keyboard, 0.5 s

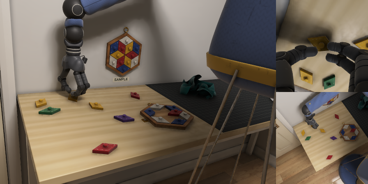R -250 386 955, -1 100 1, 86 1 -52, 20, tips 0 -22 159, 15 21 160, -15 20 160. Base. Camera 1216, 4 34 94, 99 -12 0

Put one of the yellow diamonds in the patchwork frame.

> f12 x14 thumb 0 3 0 index 0 -8 0 middle 0 -8 0
